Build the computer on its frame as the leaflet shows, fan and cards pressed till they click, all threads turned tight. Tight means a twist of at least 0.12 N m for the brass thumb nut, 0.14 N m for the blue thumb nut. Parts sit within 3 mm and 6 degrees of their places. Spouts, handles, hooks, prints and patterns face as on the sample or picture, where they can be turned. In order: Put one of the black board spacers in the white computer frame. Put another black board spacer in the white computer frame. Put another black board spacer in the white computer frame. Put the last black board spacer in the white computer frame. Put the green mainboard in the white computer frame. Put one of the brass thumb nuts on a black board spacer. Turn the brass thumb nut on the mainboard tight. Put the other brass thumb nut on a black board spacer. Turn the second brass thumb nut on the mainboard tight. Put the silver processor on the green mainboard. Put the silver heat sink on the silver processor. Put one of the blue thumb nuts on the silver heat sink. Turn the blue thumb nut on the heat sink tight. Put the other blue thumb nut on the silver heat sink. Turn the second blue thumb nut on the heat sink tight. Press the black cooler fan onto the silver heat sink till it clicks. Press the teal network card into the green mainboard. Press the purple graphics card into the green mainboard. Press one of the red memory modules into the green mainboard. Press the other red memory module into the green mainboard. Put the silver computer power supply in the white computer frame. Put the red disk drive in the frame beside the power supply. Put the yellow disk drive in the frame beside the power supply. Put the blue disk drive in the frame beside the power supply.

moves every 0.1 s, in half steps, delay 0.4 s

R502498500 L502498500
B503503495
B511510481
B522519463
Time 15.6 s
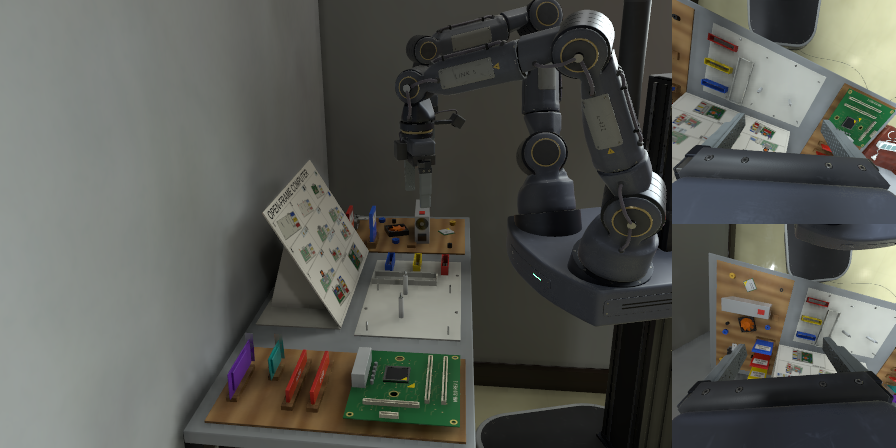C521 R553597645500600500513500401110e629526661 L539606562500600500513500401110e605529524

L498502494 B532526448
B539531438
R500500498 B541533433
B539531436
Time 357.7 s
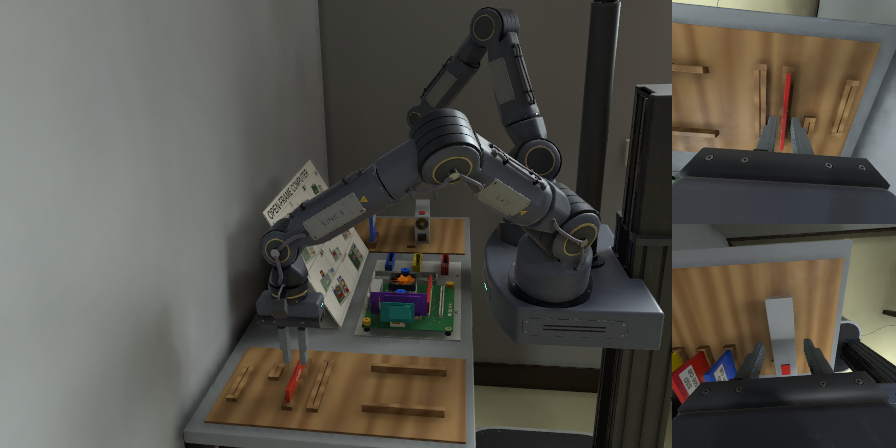C521 R558645677500600500599500484056e597528644 L475659495501600500402501520020e539559477

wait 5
L501506502500498500500
L501514502501498502500
L500526500
L502532499
L502530499
L502522499
L502512499
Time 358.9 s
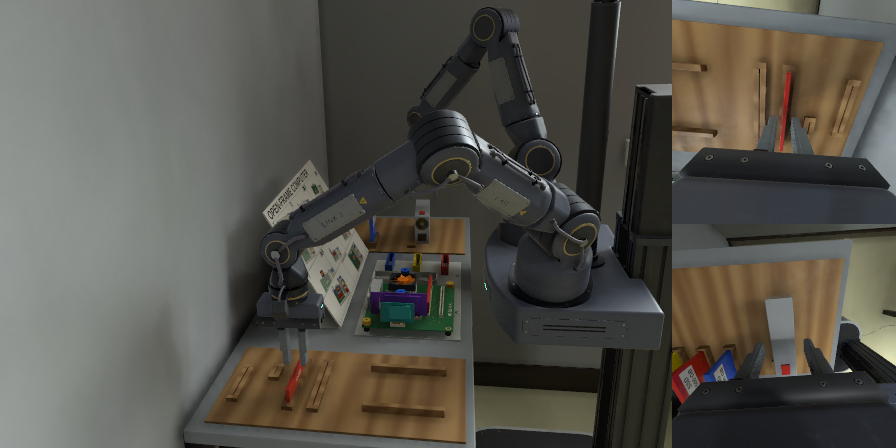C521 R558645677500600500599500484056e597528644 L474660495500600500402500519020e538559478

L502506499
hold
hold
L502498499500500500480
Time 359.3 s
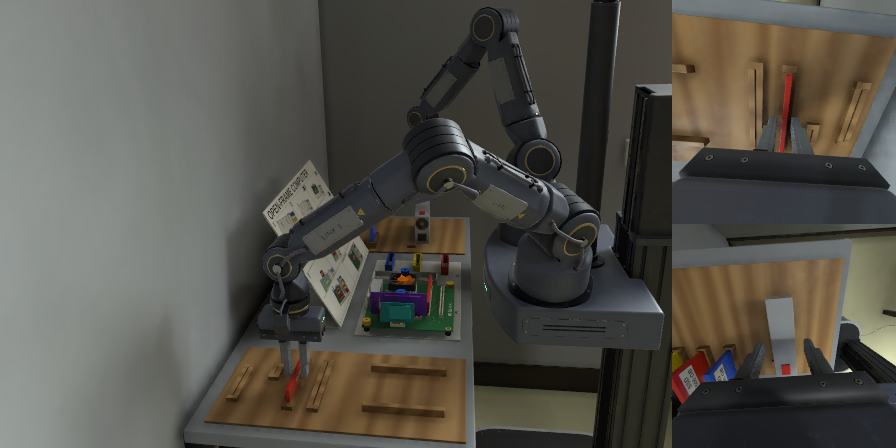C521 R558645677500600500599500484056e597528644 L474667495500600501402500519020e536562477

hold
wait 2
L501498502
hold
hold
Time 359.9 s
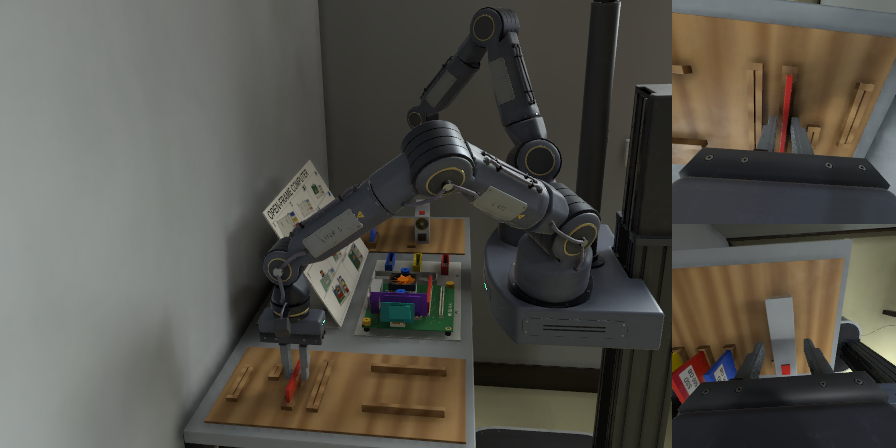C521 R558645677500600500599500484056e597528644 L474668495500600501402500519020e536563477

hold
L502488499
L504474501
L505454503
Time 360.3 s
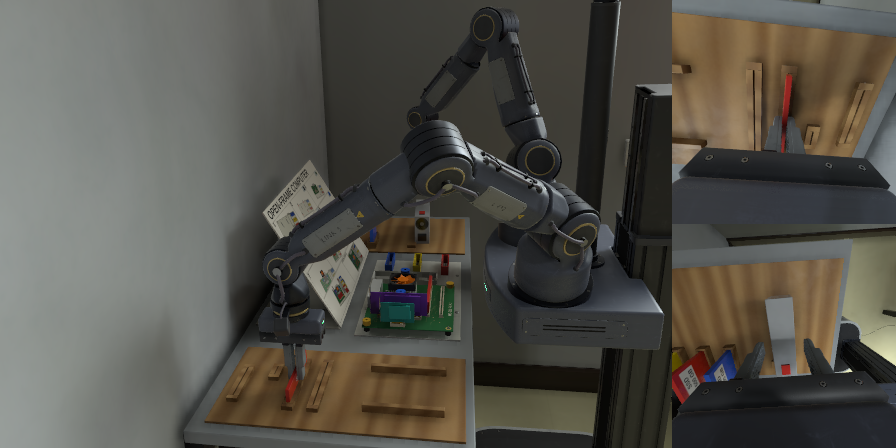C521 R558645677500600500599500484056e597528644 L474667495500600501402500519006e536563477

L511442507
L521438518
L536442530
L553448545e539456508
L568454557e542454511
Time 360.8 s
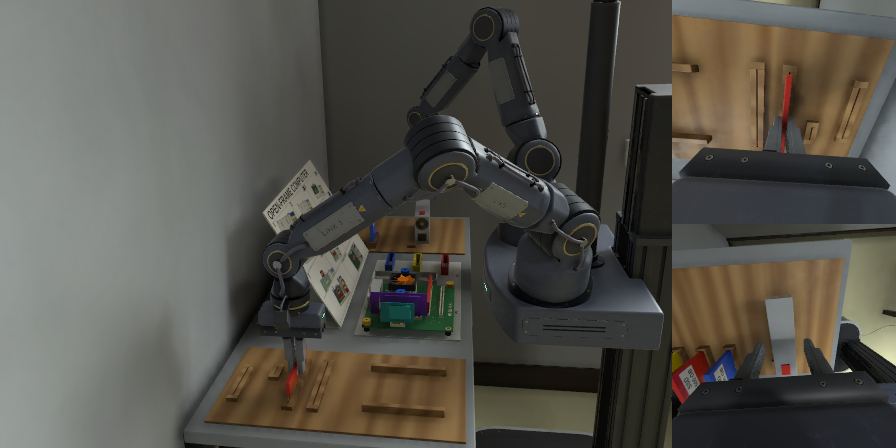C521 R558645677500600500599500484056e597528644 L475663495500600500402500519006e538560478

L579462566e543452515
L582472569
L583482571
L586486572
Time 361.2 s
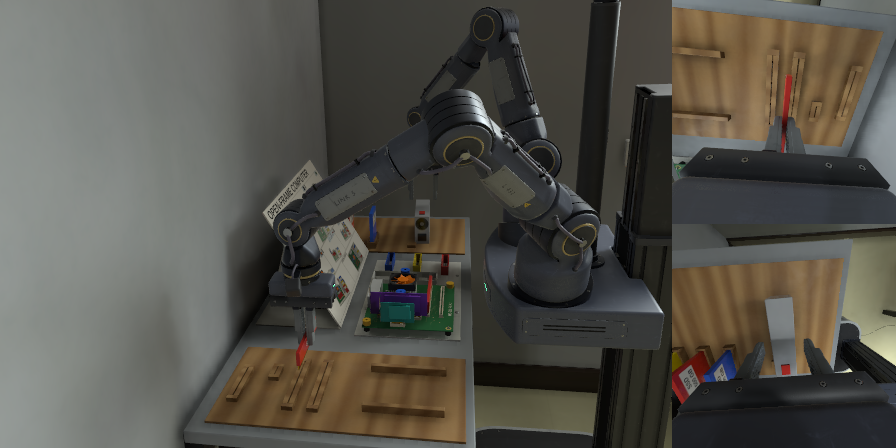C521 R558646677500600500599500484056e597528644 L481651501500600500402500519006e545551479

L586488574
L586492572
L586494574
L588494574
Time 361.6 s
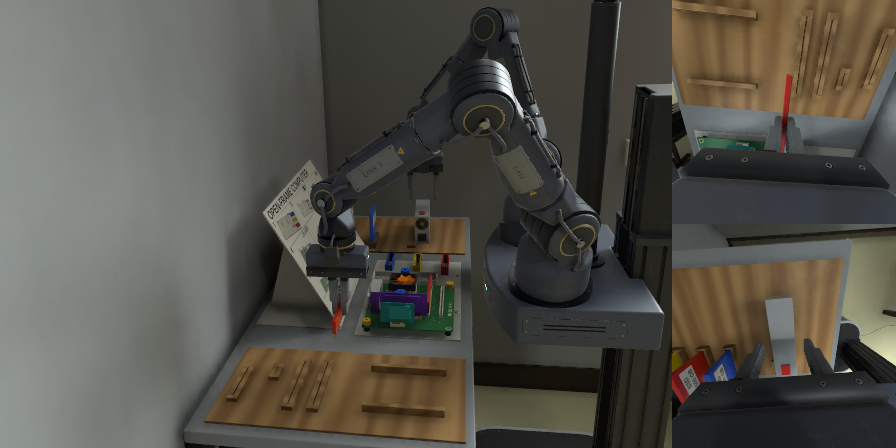C521 R558645678500600500599500484056e597528644 L498645515500600500402499519006e554541483

L589492576
L586494572
L586498572
L586502572
